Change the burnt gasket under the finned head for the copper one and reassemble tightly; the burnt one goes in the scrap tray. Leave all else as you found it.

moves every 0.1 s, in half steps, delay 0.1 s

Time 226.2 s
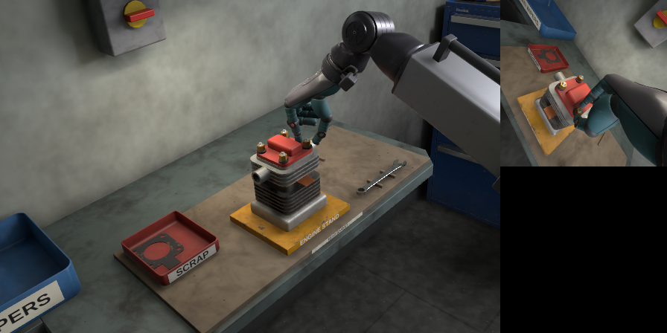C531 R513618461500600500407500536005t515530621i515564622m506536586r491531578l482532570e555577437

Rt500505500i501495499
Rt500506500i501495499
Rt500506500i500495499
Ri500501500
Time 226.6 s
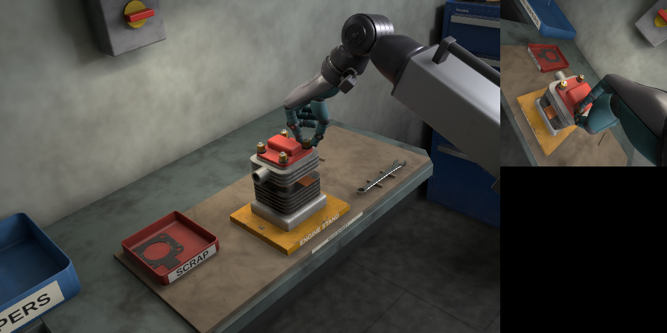C531 R513619461500600500407500536000t515534622i516560622m506536587r491532578l482532570e555578437

Rt500502499i499500500
Rt501507497i501494499m500499498r500499498l501500499
Rt501512495i502487497m500498496r500499496l501499496
Rt501514494i502485496m500498496l502499496
R501500502500504500500t502516494i503485495m500498496r500499496l502499496
R501500502500526500500m501498496r500499496l502500496
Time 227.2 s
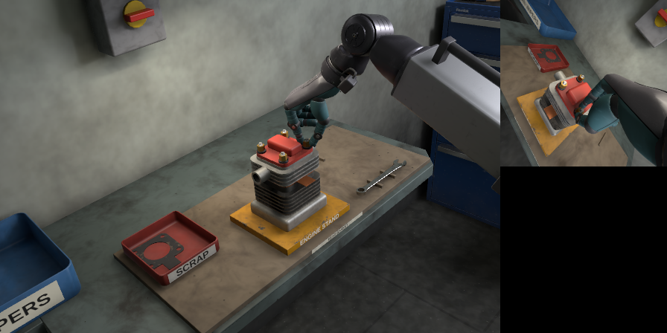C531 R513619461500600500407500536000t515536622i516559622m506535584r492531575l482532567e555578437

R501498502500550500500m501498496r500499496l501499496
R501498502500562500500m501499496r500499496l501499496
R501500502500564500500m500499496r500499496l500499496
R501500502501564502500t505516494m500499496r500499496
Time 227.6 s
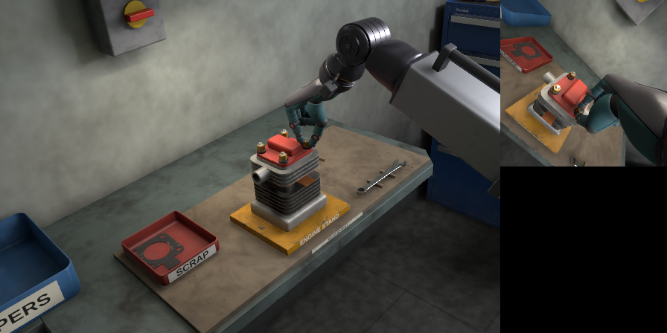C531 R513619461500600499426501567000t512536622i518558622m507533579r492529571l484530561e553578430

R501498502503564500500t506516494m500499496r500499496l500500498
R501498502502564499500t507516494m500499496r500500496l501501498
R501498502500558500500t506512496i500489497r500500497l500500499
R501498502500536500500t503504499i500496499m500500501r500500501l500500501
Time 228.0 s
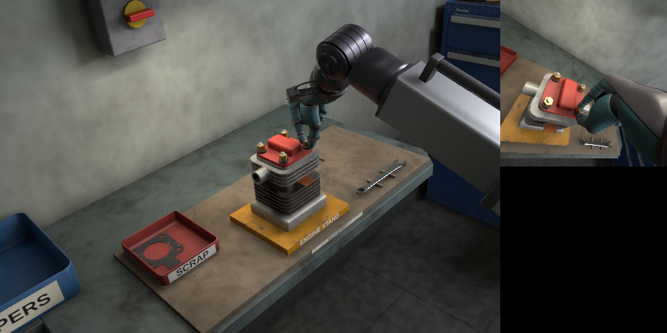C531 R513619461500600500459500591000t511536622i518558622m507532575r492529567l483530558e545579422

R503500503500514500500t501500500i500501500m500501503
Rt501499500
Ri500501500
Rt501500500
